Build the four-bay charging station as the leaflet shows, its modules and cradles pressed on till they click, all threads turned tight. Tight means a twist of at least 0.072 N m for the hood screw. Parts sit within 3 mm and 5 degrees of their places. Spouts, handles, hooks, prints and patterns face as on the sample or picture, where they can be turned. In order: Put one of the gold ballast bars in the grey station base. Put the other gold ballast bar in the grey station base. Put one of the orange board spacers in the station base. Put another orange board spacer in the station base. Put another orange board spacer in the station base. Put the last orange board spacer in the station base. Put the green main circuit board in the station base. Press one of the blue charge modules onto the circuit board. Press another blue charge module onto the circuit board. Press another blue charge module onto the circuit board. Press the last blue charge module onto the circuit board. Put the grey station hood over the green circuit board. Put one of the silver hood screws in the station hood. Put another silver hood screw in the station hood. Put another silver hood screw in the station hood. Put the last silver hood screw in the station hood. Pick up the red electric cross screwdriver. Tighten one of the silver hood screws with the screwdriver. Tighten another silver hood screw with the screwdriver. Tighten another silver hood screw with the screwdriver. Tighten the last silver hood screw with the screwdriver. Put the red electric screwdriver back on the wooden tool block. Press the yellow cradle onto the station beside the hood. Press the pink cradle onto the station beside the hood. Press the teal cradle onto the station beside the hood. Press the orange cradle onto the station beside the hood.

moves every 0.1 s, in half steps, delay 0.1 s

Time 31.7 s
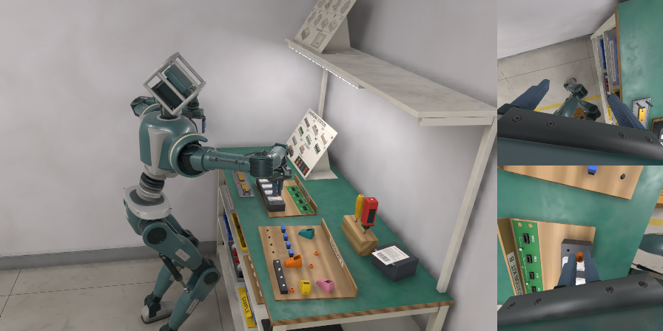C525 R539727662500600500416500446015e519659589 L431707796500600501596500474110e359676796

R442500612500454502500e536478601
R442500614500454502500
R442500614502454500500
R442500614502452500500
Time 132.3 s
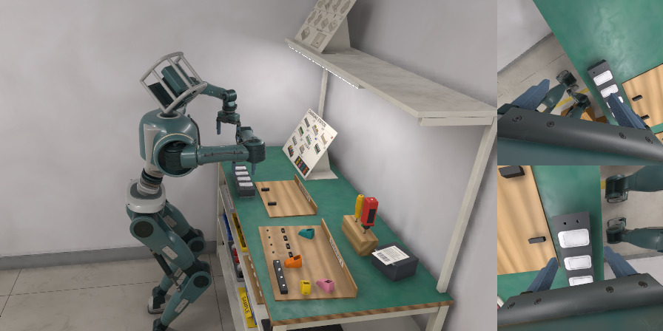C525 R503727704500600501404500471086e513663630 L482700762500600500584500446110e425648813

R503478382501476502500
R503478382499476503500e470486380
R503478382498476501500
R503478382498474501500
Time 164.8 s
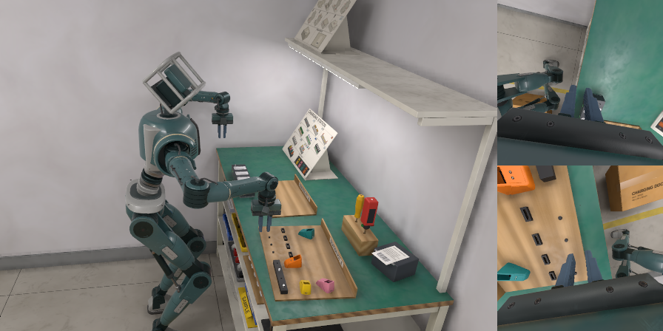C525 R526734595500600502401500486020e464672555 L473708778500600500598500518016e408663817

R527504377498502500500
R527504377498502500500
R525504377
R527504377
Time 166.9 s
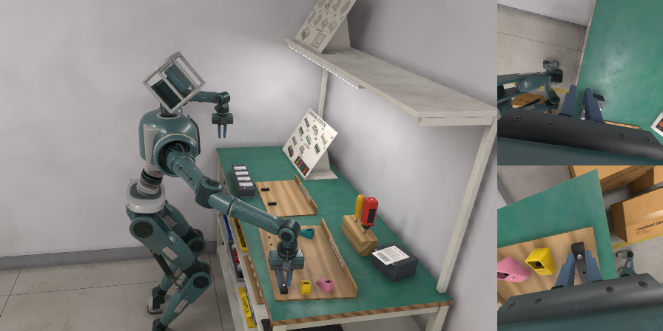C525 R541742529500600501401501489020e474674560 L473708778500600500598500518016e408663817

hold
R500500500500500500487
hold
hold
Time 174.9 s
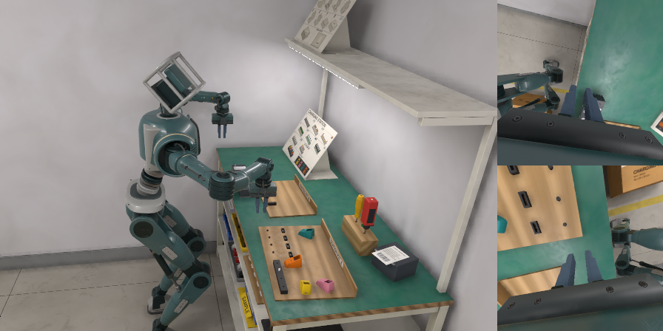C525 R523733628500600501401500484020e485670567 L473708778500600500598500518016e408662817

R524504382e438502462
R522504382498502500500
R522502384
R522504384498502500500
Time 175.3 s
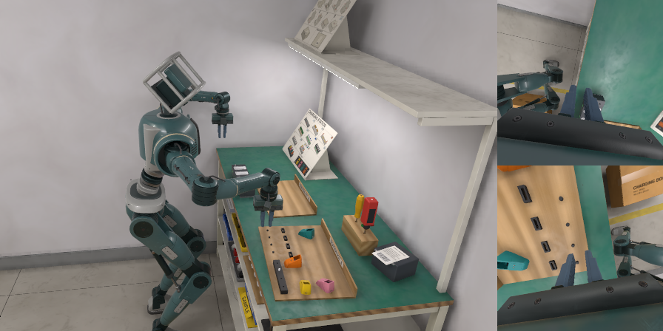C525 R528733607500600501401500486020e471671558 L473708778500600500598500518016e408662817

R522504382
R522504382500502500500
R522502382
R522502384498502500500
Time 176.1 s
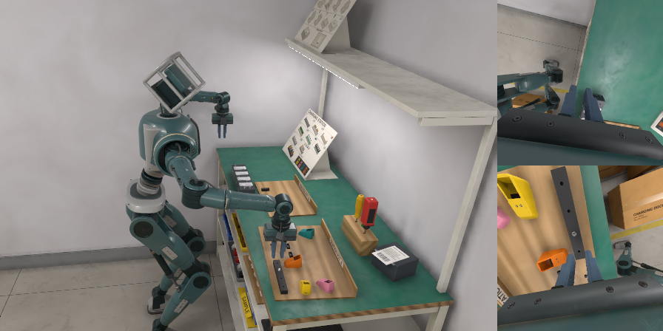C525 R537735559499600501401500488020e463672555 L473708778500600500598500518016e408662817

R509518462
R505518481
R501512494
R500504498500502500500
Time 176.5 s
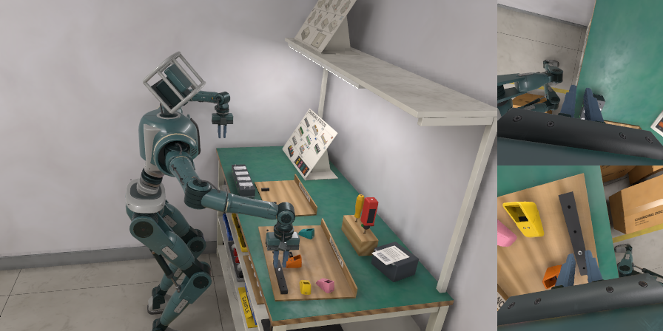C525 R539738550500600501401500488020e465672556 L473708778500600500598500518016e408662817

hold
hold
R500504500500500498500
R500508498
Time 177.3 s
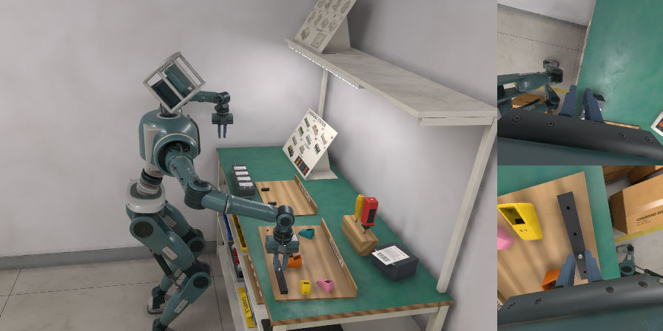C525 R539742550500600501401500489020e465673556 L473708778500600500598500518016e408662817

R500504500
R500502500
hold
R500500500500500500487
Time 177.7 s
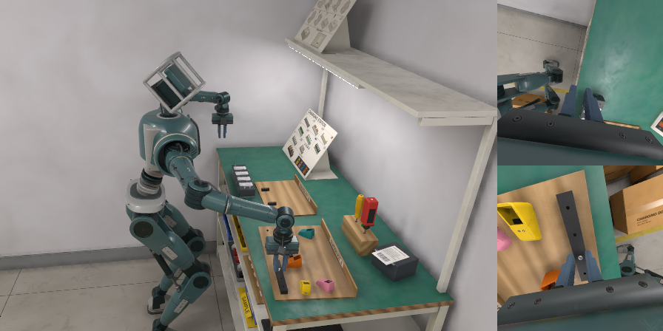C525 R539742550500600501401500489020e466673556 L473708778500600500598500518016e408662817

hold
hold
hold
hold
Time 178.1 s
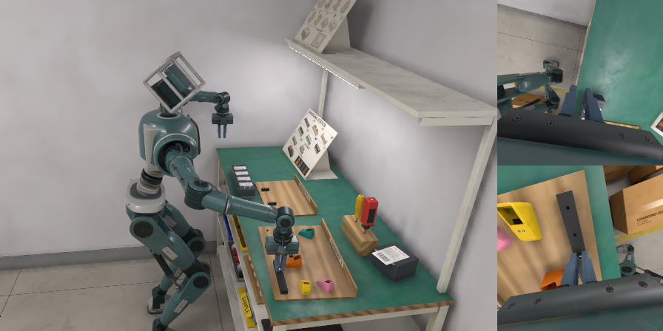C525 R539742550500600501401500489008e466673556 L473708778500600500598500518016e408662817

R500500500500500500497
hold
hold
R500478500
R500456500
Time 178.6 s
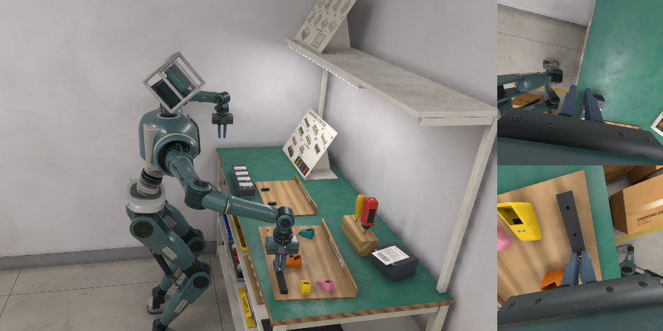C525 R539742550500600501401500489008e466673556 L473708778500600500598500518016e408662817

R500438500
R500432500
R500434500
R500442500
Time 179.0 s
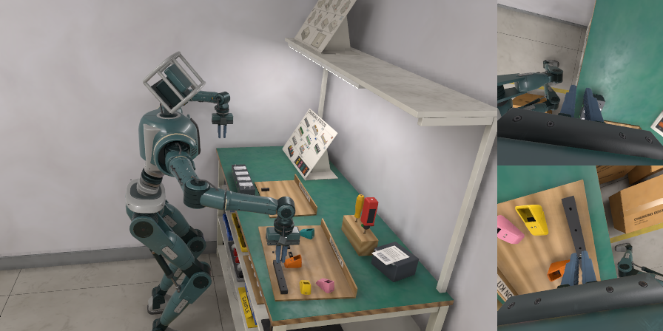C525 R539733550501600501401501489008e464671555 L473708778500600500598500518016e408662817

R500456500
R500470500
R500484500
R500494500
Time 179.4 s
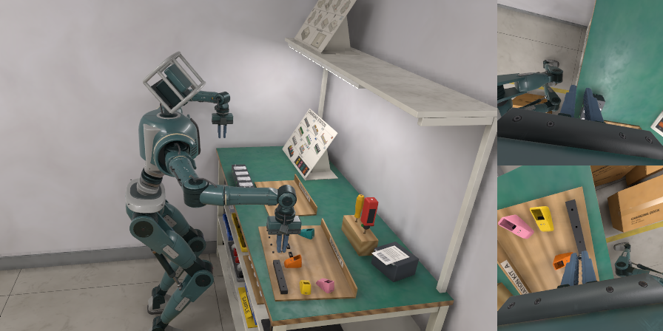C525 R539721550501600501401501489008e464670555 L473708778500600500598500518016e408662817

hold
hold
B500500501
B500499510
B500496526
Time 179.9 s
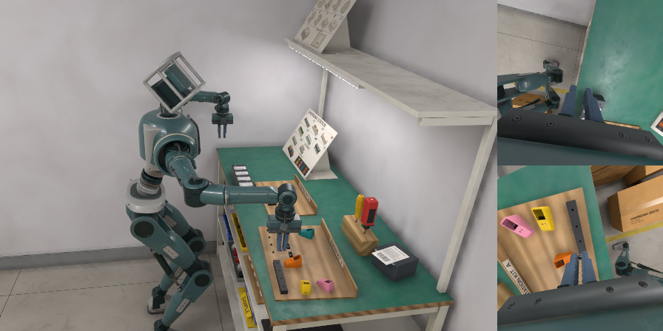C525 R539720550500600501401500489008e464670555 L472708778500600500598500518016e408662817

B499494544
B499492557
B499491564
B500491564
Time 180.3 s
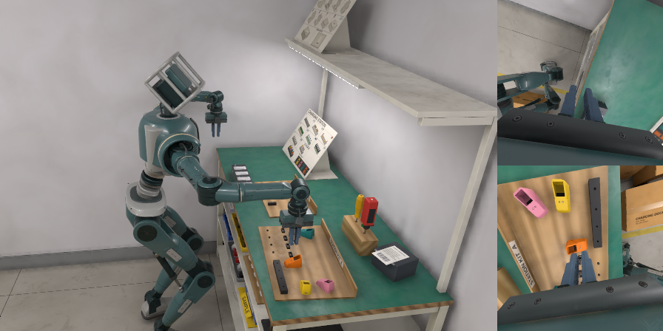C525 R553720562500600501403501478008e478670560 L462708782500600500596500529016e393662813

B500492558
B500494545
B499496527
hold
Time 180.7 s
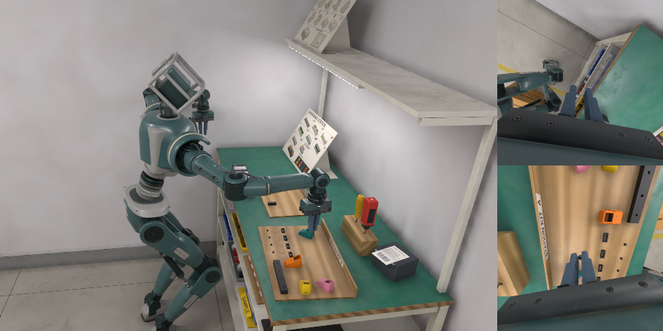C525 R570720583500600501407500463008e498670569 L446708786500600500590500543016e372662805

hold
hold
hold
hold
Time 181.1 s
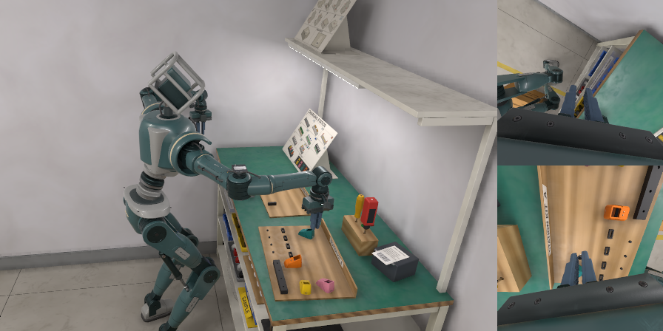C525 R573720586500600501408500460008e500670570 L443708786500600500589500546016e370662804

R488502526
R476502559500502500500
R464504587
R458504601500504500500
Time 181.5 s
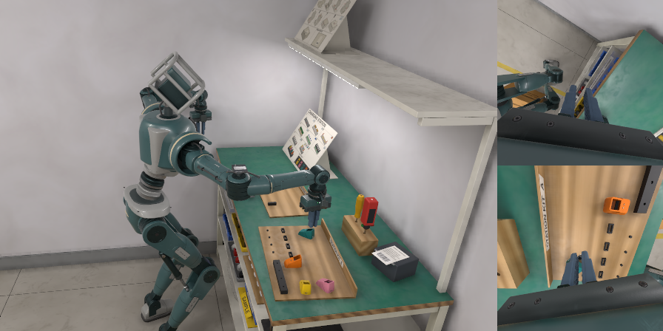C525 R570721592500600501408500461008e499670570 L443708786500600500589500546016e370662804

R454504610
R451504616502504500500
R451506618502504500500
R451506618500504500500
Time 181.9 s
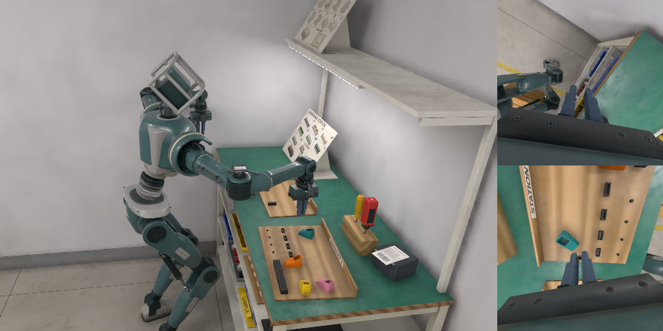C525 R561722614500600500407501463008e500671571 L443708786500600500589500546016e370662804

R451506618500504502500
R451506616502506502500e544496543 Le498500500
R453506616502506500500e547494550
R453504616e549496558
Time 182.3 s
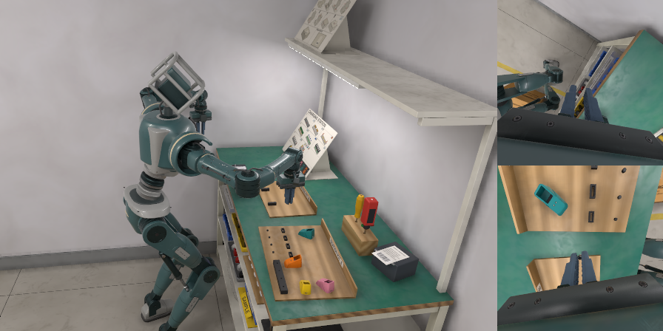C525 R550723639500600500406500466008e508671578 L443708786500600500589500546016e370662804

R451506616500504500500e552500569
R451506616500506502500e551500577
R451506616502506500500
R453504618502506500500
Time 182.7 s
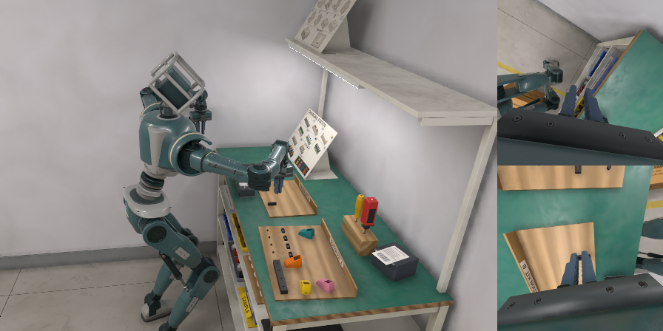C525 R540724663499600500405499469008e519670592 L443708786500600500589500546016e370662804

R451504618502506500500
R451504616500506500500
R451506616500506500500
R453506616e518498614
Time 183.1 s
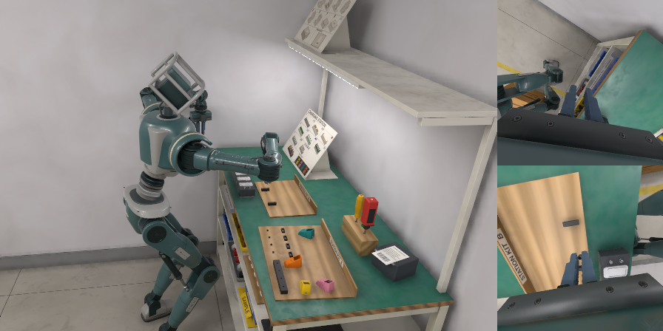C525 R531725684499600500404499473008e527671613 L443708786500600500589500546016e370662804

R453506616502504500500e508496617
R453504616502504500500
R451504618502506500500
R451506618
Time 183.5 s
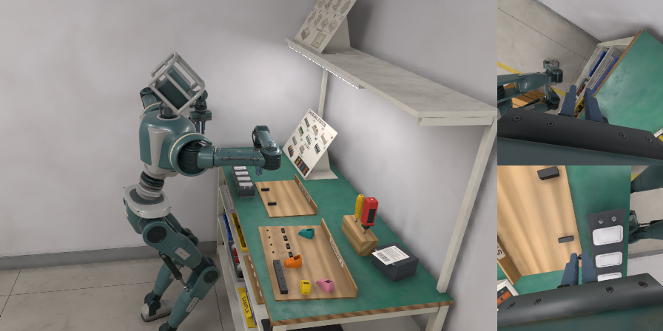C525 R520726712499600500403499477008e529671638 L443708786500600500589500546016e370662804

R451506616502504498500
R452506614500504498500
R454506608500504500500
R460508601
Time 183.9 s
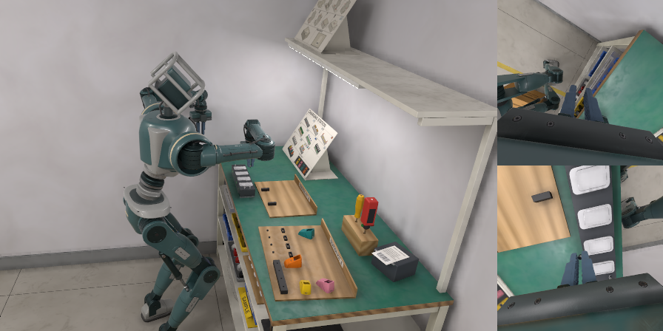C525 R510727736499600500402499480008e523672663 L443708786500600500589500546016e370662804

R468510584502502500500
R476514563
R486518538
R493520519
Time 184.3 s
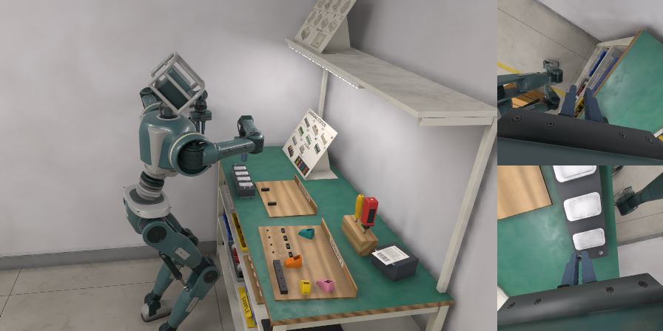C525 R503729754499600500402499482008e512673680 L443708786500600500589500546016e370662804

R499514508
hold
hold
hold
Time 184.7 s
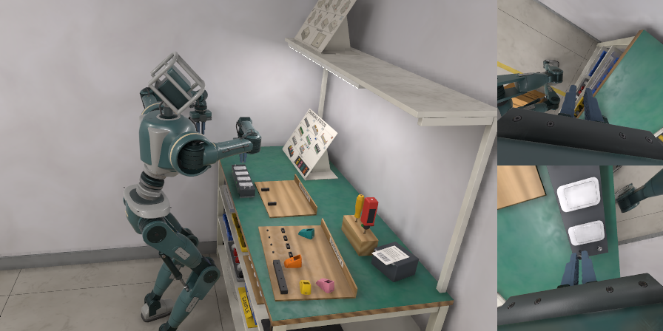C525 R502732757499600500402499482008e510675682 L443708786500600500589500546016e370662804

R502502498
R500506498
R500510498
R500512500
R500512500
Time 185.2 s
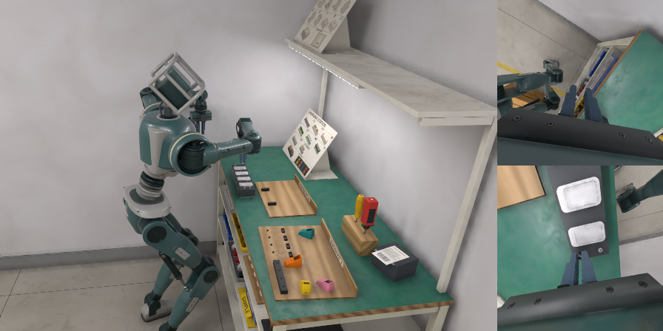C525 R502734757499600500402499482008e511675682 L443708786500600500589500546016e370662804

R500512500
R500512500
R500512500
R500510500
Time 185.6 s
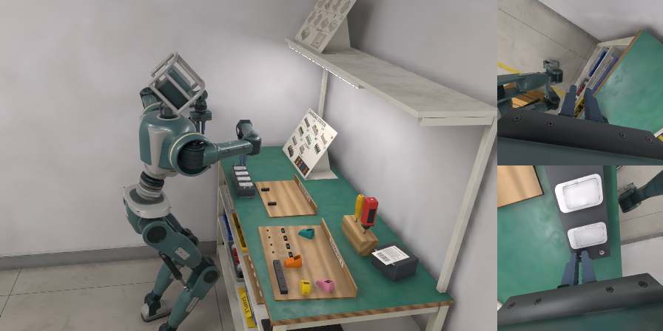C525 R502736757499600500402499482008e510677682 L443708786500600500589500546016e370662804

hold
R500500500
hold
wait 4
R500500500500500500508
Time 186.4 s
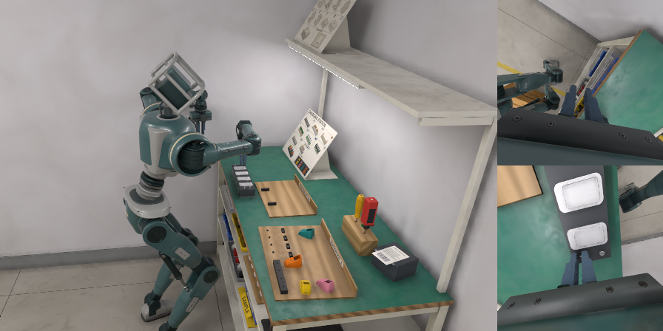C525 R502737757499600501402499482008e510677682 L443708786500600500589500546016e370662804

hold
hold
R502500500
R502490500
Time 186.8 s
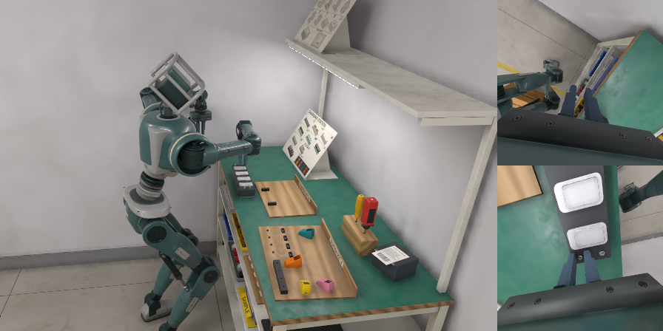C525 R502737757499600501402499482016e510677682 L443708786500600500589500546016e370662804

R500468500
R500452500500500498540
R500454500500500500540
R498466500500500500540
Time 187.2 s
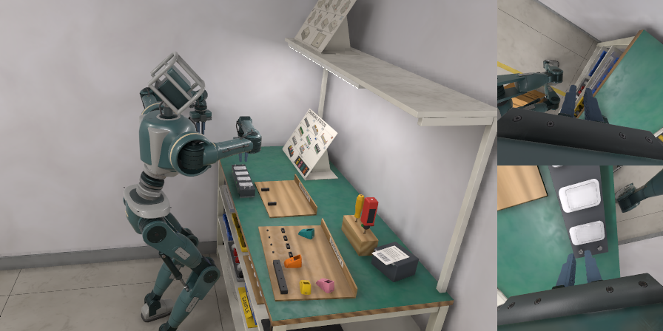C525 R502730757500600501402500482023e511674682 L443708786500600500589500546016e370662804

R500484500500500500533
hold
R500500500
hold
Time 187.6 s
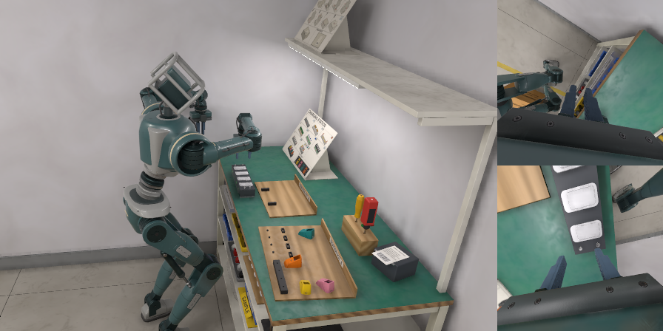C525 R502727757499600501402499482059e511672682 L443708786500600500589500546016e370662804

hold
hold
B499499502
B497493512
B494484527
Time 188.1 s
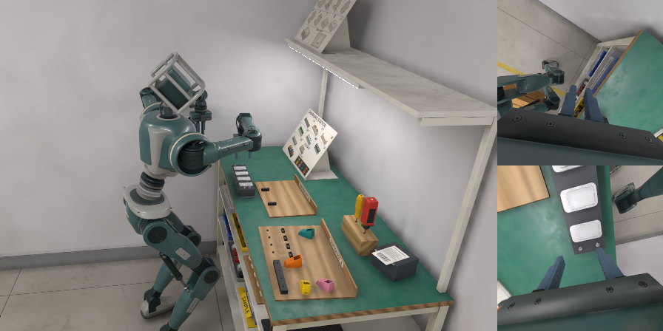C525 R501727757499600501402499481060e511672682 L442708786500600500589500546016e370662804

B491476541
B489472548
B489471549
B491475543
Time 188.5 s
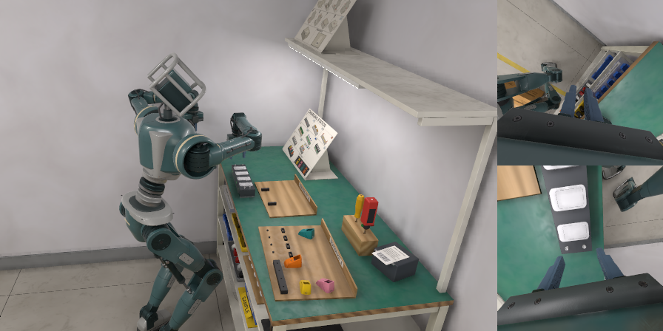C525 R493727756499600500405499470060e511672683 L431708778500600500583500556016e358662790

B493482532
B497491516
hold
hold
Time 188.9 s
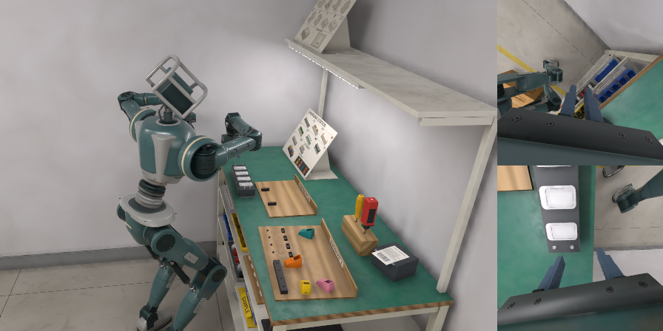C525 R487727755499600501407500462060e511672684 L424708772500600500578500563016e349662775

hold
hold
hold
hold
R501470498
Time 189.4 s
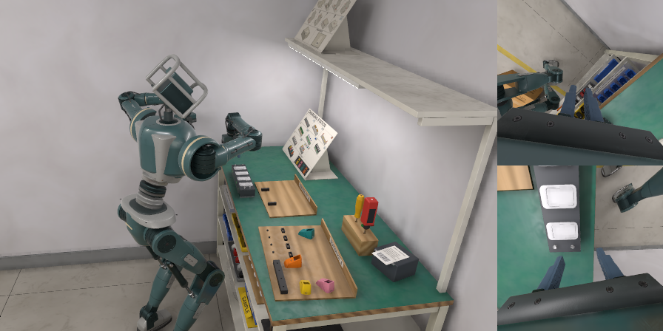C525 R488727755499600501407499462060e511672684 L424708773500600500578500562016e349662776

R505438493498498499500
R515412476496492499500
R528410453494488498500
R546428428494486498500
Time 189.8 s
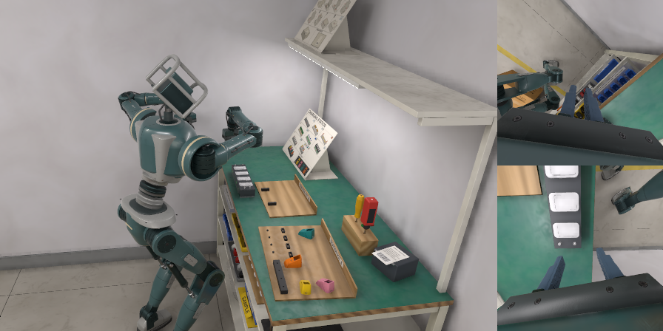C525 R489716753500600499408500460060e513666683 L424708773500600500578500562016e349662776

R560454407493484497500
R568474397491482495500e568482414
R568484393491480495500e562472408
R569488389491480495500e556474401
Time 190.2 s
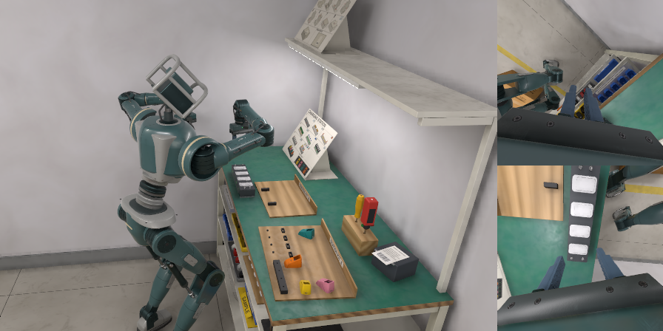C525 R500705735503600495413500450060e525660669 L424708773500600500578500562016e349662775

R569488389489480496500e544464399
R571490390489478494500e536470398
R570488392489476494500e529478400
R571490390490476492500e520474394
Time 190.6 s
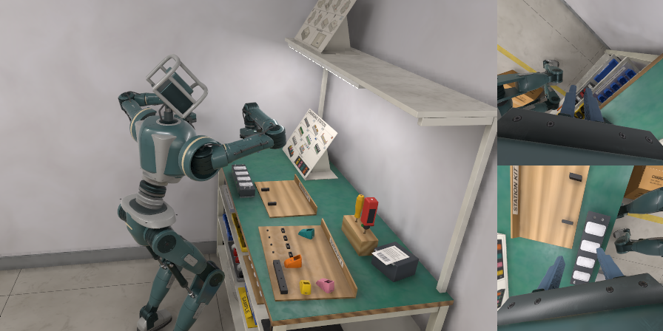C525 R513702715507599491421500439060e535653648 L424708772500600500578500562016e349662775

R570490392490476492500e513478392
R570488392490476492500e508494392
R574488393491476490500e499494393
R577488396491476490500e491492392
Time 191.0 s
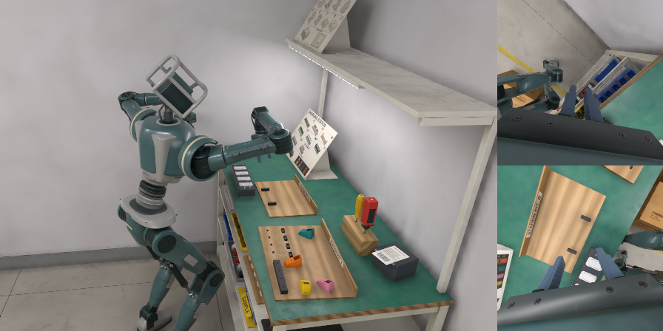C525 R529700690516598487434500425060e538650625 L424708772500600500578500562016e349663775

R580488400491476490500e487504397
R587488404491476490500e485518403
R591488410492474488500e482524410
R594488413493474489500e479528420
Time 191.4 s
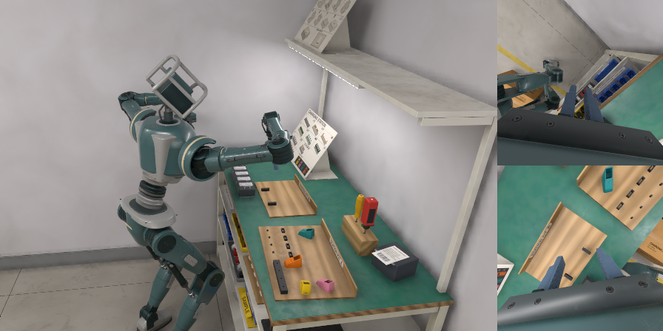C525 R546697669525596485449500414060e536651603 L424708773500600500578500562016e349663775

R597488417494476487500e476528427
R599488417494476487500
R598488419494476487500
R598488419496476488500
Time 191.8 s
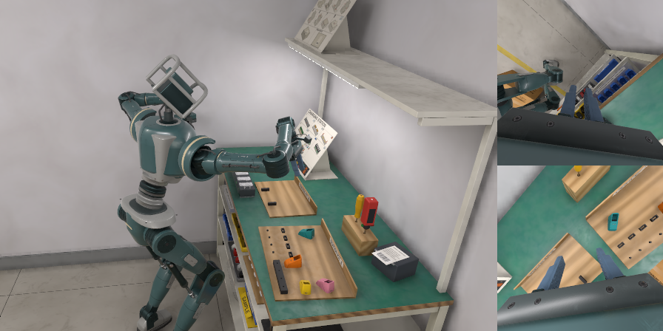C525 R566695651536592487465500406060e531657586 L424708773500600500578500562016e349663775

R598488419496476488500
R600488420496476488500
R600488422498478489500
R598488421498478489500
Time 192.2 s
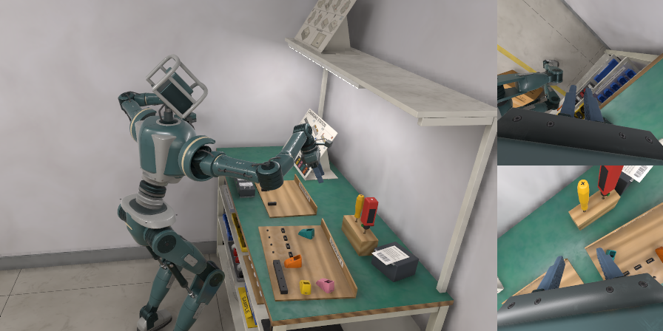C525 R587692635545589492482500402060e526663576 L424708773500600500578500562016e349663775

R598488421498480489500
R598488421500480489500
R599488424500482489500
R593488428499484491500
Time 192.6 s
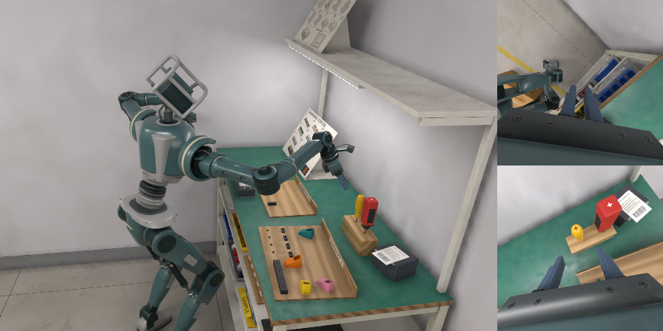C525 R607690618552585499497500400060e523665573 L424708773500600500578500562016e349663775

R583488437501486492500
R568490449500488494500
R553492460500492494500e517482523
R538494473500494496500
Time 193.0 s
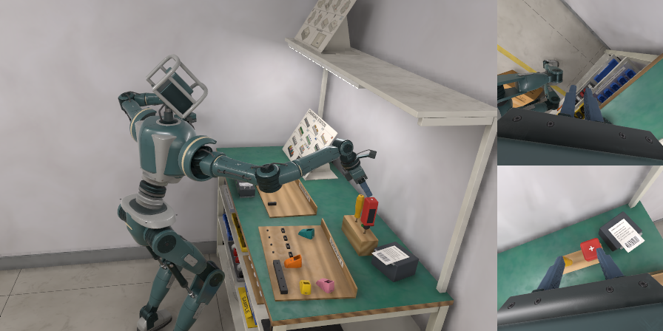C525 R624688603557582504507500400060e526664577 L424708773500600500578500562016e349663775

R525492484
R513498494
hold
hold
